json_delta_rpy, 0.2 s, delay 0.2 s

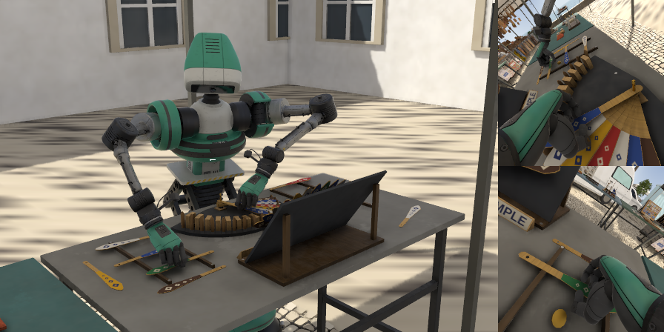R 664 -388 7, -2 15 -99, 98 22 1, 8, tips 18 30 106, 18 62 108, 6 43 69, -10 41 61, -21 40 55. L 417 -33 37, -13 -6 -99, -38 92 -1, 8, tips 18 -30 107, 18 -62 108, 6 -44 68, -10 -41 61, -22 -40 55. Base. Camera 2121 -894 757, -85 44 -28, 46 89 -1

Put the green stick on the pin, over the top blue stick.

{"right": {"position": {"x": -6.5, "y": 9.1, "z": 43.2}, "rotation": {"roll": 0.0, "pitch": 0.0, "yaw": 3.0}, "grip": 0.05}, "left": {"position": {"x": -0.1, "y": 0.4, "z": 2.1}, "grip": 0.12, "thumb": {"thumb_x": -0.3, "thumb_y": 2.1, "thumb_z": -0.2}, "index": {"index_x": -0.1, "index_y": -1.6, "index_z": -0.6}}}
